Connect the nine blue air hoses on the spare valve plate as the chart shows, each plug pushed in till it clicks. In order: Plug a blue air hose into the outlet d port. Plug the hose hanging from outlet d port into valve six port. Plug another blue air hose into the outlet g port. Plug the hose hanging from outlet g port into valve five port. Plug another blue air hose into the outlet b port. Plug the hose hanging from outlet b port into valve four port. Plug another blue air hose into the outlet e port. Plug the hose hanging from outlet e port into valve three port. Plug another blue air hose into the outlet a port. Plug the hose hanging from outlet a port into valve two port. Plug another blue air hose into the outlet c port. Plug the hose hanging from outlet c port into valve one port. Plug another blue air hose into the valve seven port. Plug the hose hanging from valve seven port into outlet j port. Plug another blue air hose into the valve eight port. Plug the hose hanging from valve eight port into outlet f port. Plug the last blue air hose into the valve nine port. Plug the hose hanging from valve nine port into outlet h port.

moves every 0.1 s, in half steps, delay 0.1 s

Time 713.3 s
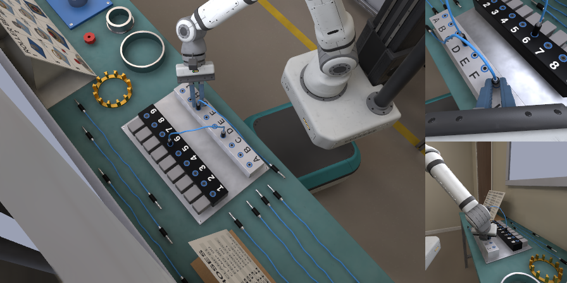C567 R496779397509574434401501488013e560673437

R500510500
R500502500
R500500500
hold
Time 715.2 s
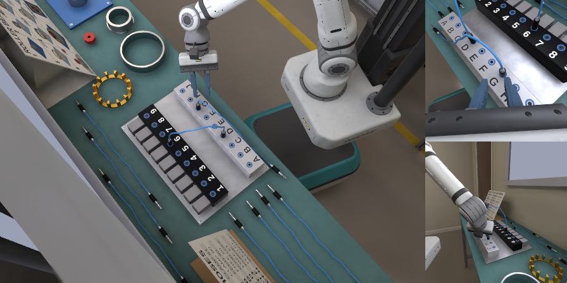C567 R501773405511577437401510496028e568669439

R600500463533558444500
R589500445535560444500
R578502431536562448500
R568502427539564451500
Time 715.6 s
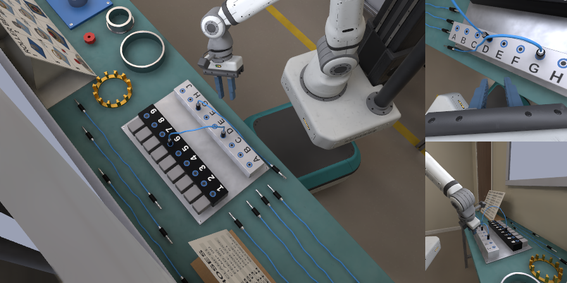C567 R521771399519584449417541538028e583665436

R561500423540564453500
R556502420540566455500
R550504411543566458500
R547504406546568462500
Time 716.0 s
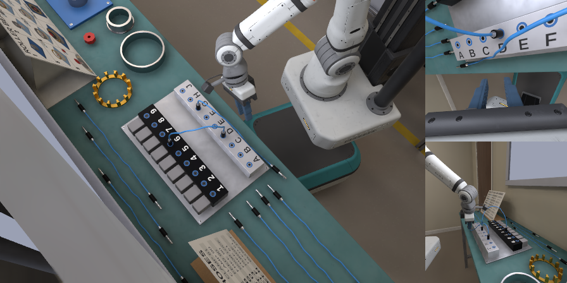C567 R534772384528589464460545580028e587664432

R540506397547568464500
R537512394546566468500
R532522399539556474500
R532532416532544482500
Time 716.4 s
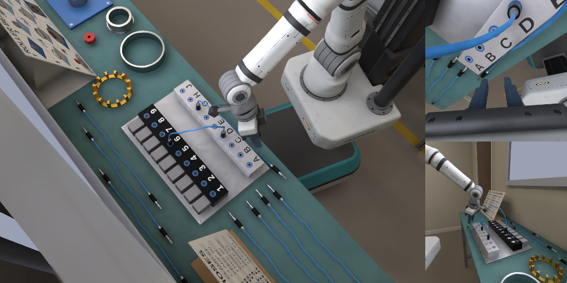C567 R542773364537591479512517598028e582667422

R526538448520526489500
R518540475
R509526494500504498500
hold
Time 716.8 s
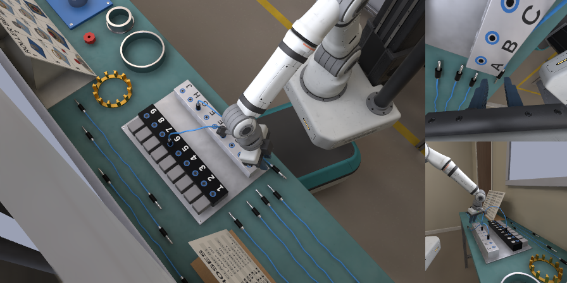C567 R548781352541590486533499594028e576671411

hold
hold
R512506497500506502489
R523512492500514502500
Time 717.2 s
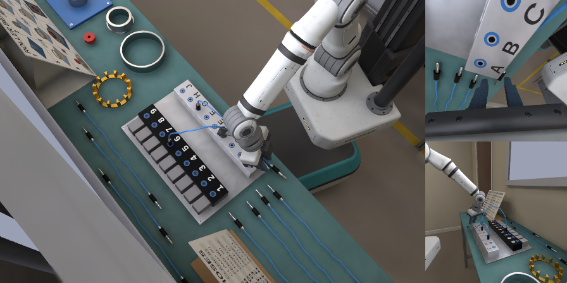C567 R548782352541590485534500594028e576671411

R532516490503530505500
R534518487504542509500
R538520486505550511500
R538522486504548509500
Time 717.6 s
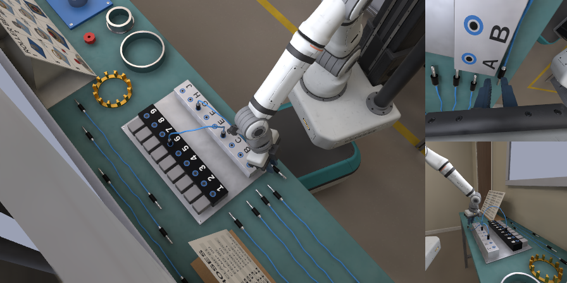C567 R553785350534592480551499586017e580669413

R532530488503534505500
R526536489501516504500
R516534492
R509524494500500500483
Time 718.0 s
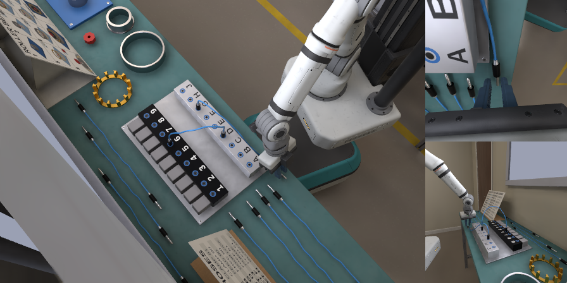C567 R560791348524594476571500571017e584668413

R501512498
hold
hold
R500506498
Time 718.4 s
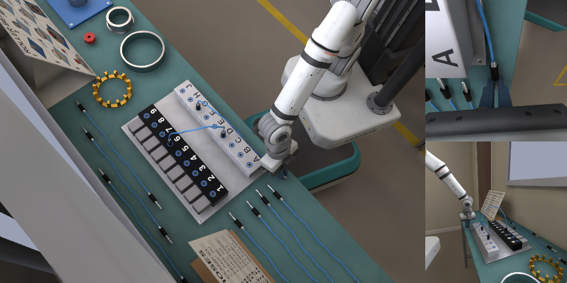C567 R561794347524594476571500571006e583669411

hold
hold
R499504496500488500500
R497502495500476500500
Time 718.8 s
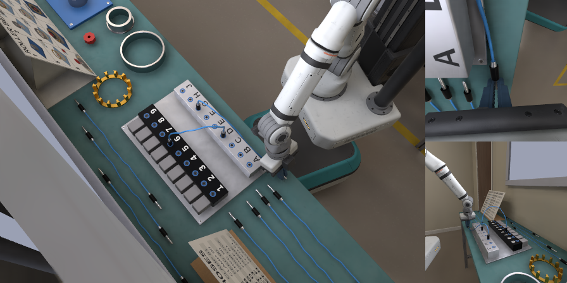C567 R561794347524594476571500571005e583669411

R494502493500470500500
R495502495498470500500
R492502492499466502500
R489502488499466502500
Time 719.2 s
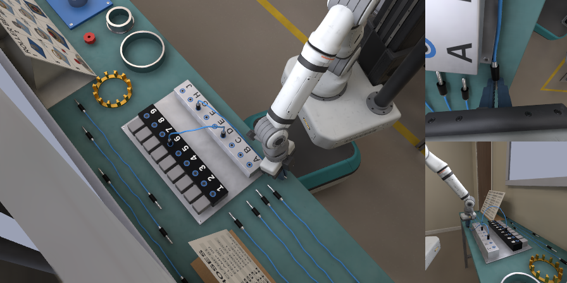C567 R561794347529594481558499582006e582670408

R488502486499466502500
R486502487497468503512
R486502487497476503500
R492504494
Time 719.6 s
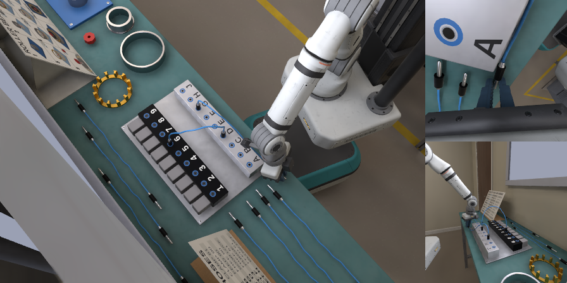C567 R561793346532594487539499592005e580671405

hold
hold
hold
hold
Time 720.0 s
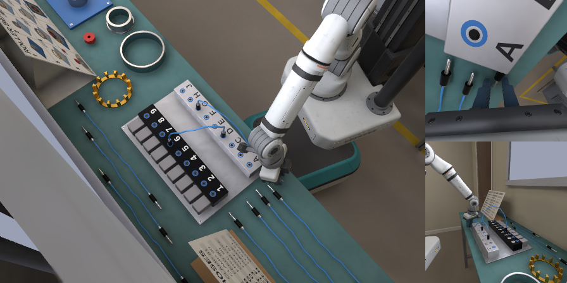C567 R559794345532594488535500594020e579672404

hold
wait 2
R493484506500500500505
R482460509
R459430516500500502500
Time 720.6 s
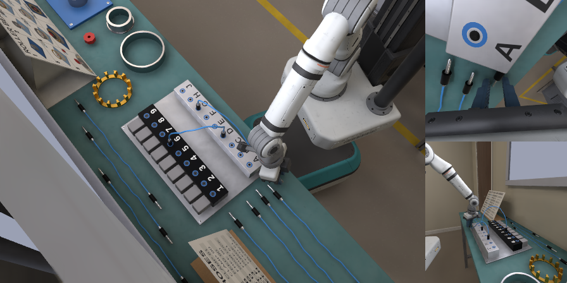C567 R558792345532594488534500594025e579671405

R438416524500500500500
R429420530496500484500
R435440529490500469500
R463484516491500473500
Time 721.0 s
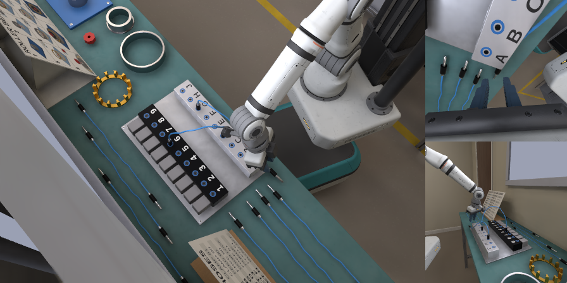C567 R546776350538591486535500594025e580669412

R494520501496500484500
R511526495
hold
hold
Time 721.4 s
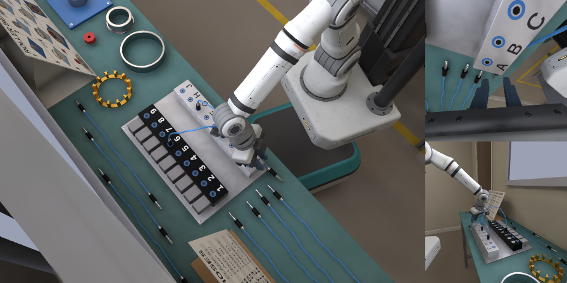C567 R544778351547587483535500594025e573672411

hold
R507498502500502502506
R516500504501506506500
R522514507502508510500
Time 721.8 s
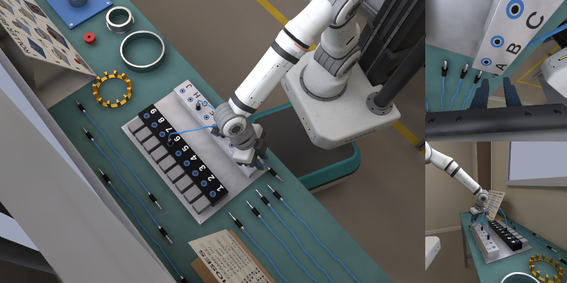C567 R545778351546587483536500593028e573671411

R522528507504510509500
R514524505503506505500
hold
hold
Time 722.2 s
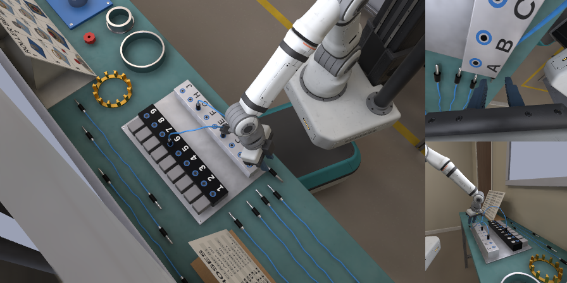C567 R549782352540590483540500592031e577670412

R500500500
R502504500
R507518496
R515532492
R518546489498498500500
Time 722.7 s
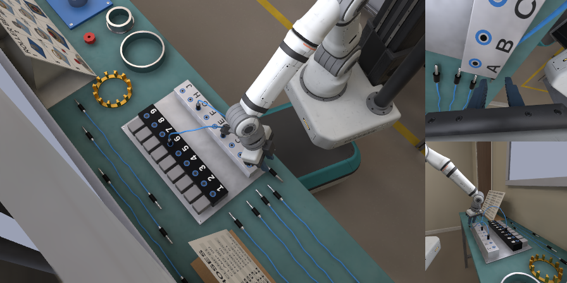C567 R549783352540590483540500592031e577670412

R520550489
R516542492
R513530495
R506514499500500502500
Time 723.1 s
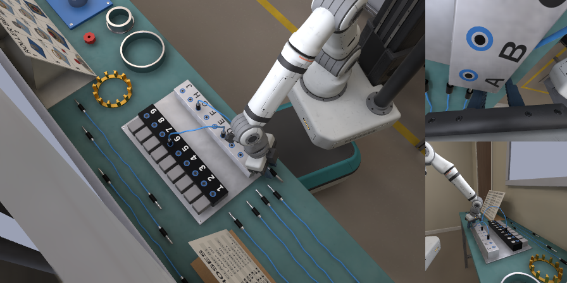C567 R553792350541590483539500592031e574672407

hold
R504508499500500500470
hold
hold
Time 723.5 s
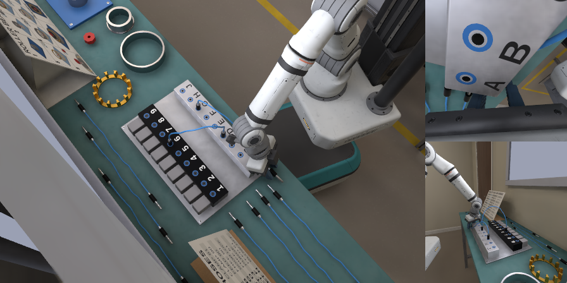C567 R554793350540590483539500592029e574673406

hold
hold
hold
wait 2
R496488499
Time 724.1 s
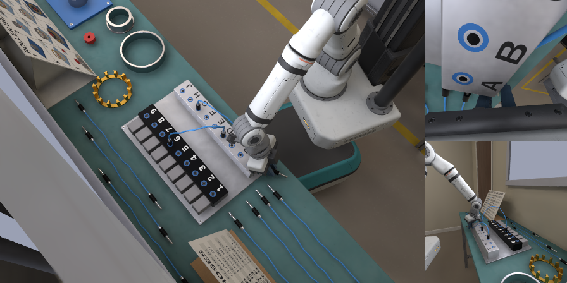C567 R554793351540590483539500592013e574673406

R488464503503502503500
R477426508515506511500
R469398510528512520500
R453384512541516531500
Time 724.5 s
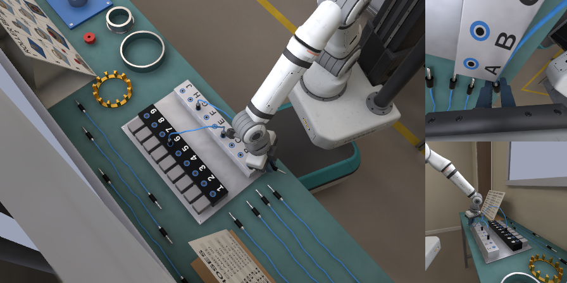C567 R551784352536593488542495591013e577670410

R433384513551522539500
R397410516560528549500
R367444519564530556500
R347476522563530563500
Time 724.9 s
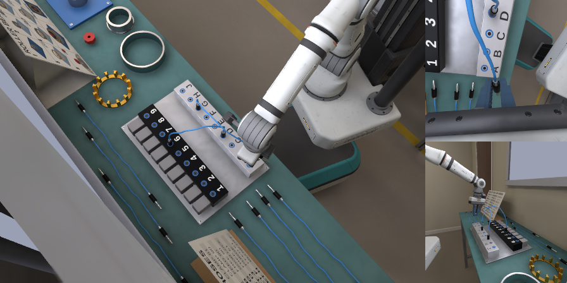C567 R535763354508598520560479578013e583668412

R343490523558528568500
R343496523552524569500
R347498522548520566500
R361504520539516556500
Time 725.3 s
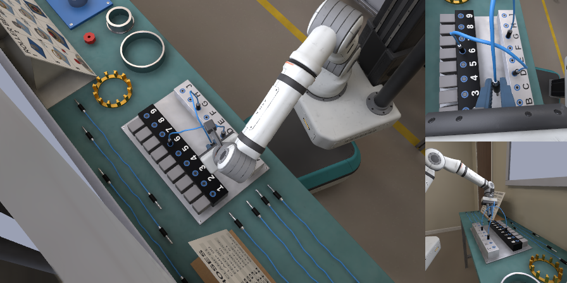C567 R503761359475578557581485556013e572678396

R380512516530510546500
R422526511518506531500
R463536507510502516500
R488528503
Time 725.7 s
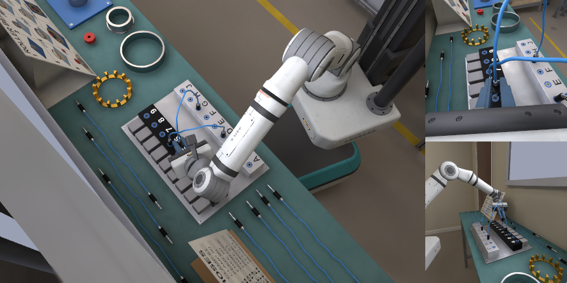C567 R482765361461558572587499549013e560690385

hold
hold
hold
hold
hold
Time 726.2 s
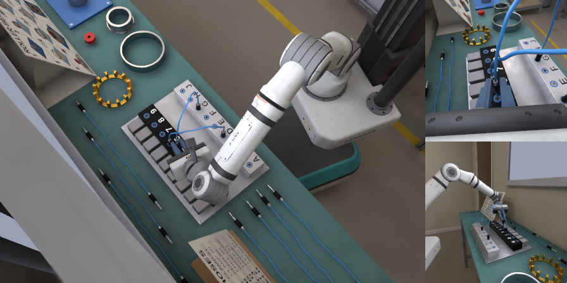C567 R482767362460557572587499549013e558692383

hold
R501506498
R501512496
R501514496
R500512498
R500512500
